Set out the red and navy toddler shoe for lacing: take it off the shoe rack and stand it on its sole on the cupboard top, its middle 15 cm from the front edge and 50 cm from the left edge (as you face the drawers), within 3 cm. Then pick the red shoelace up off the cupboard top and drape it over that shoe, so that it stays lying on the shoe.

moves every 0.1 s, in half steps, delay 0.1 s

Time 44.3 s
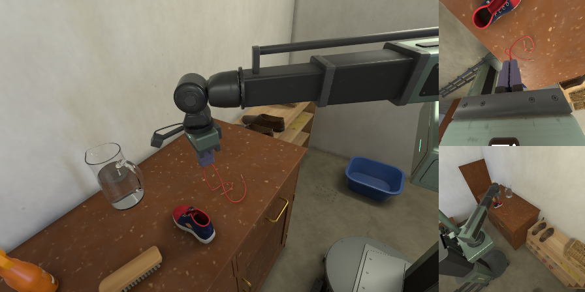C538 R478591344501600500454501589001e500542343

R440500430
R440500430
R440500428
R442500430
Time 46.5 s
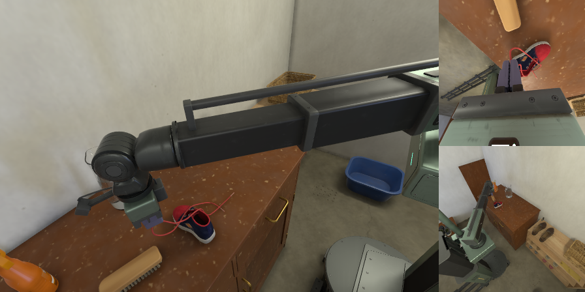C538 R452603313501600499454501589001e476556318

R500554500e500542500
R500556500e500542500
R500556500e500542500
R500556500e500542500
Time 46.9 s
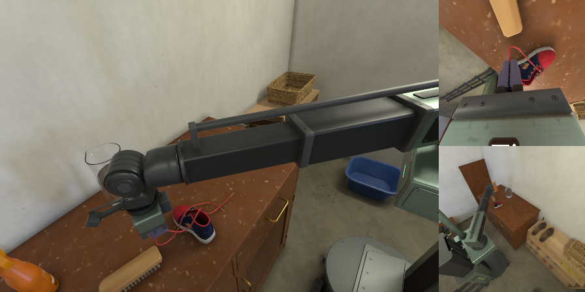C538 R452613313501600499454501589001e476566318

R500556500e500542500
R500556500e500542500
R500552500e500542500
R500544500e500542500
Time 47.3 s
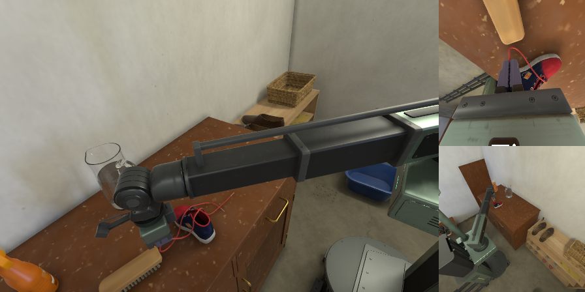C538 R452623313501600499454501589001e476576318

R500530500e500530500
R500512500
hold
hold
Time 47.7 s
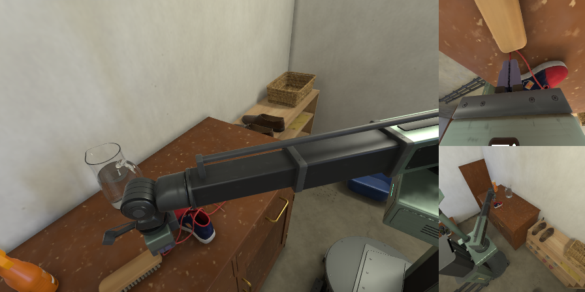C538 R452629313501600499454501589001e476580318

R500498500500500500540
R500500500500500500540
R500500500500500500540
R500500500500500500540
R500500500500500500539
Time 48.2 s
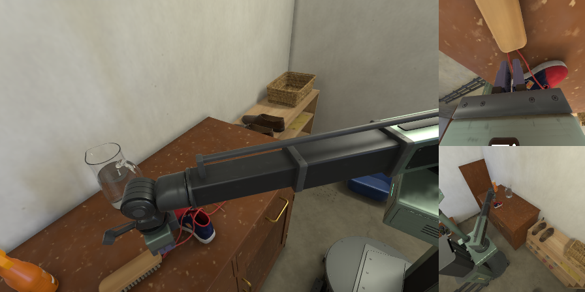C538 R452628313501600499454501589023e476580318

hold
hold
hold
hold
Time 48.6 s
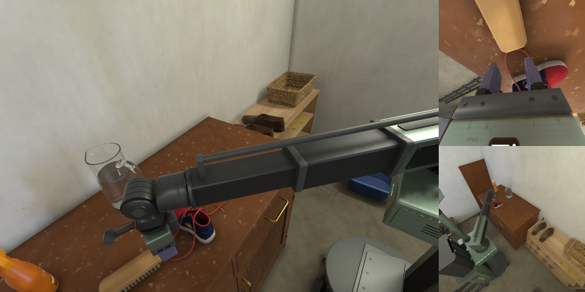C538 R452628313501600499454501589055e476580318

hold
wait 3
R500492500e500492500
R500480500e500480500
R500464500e500466500
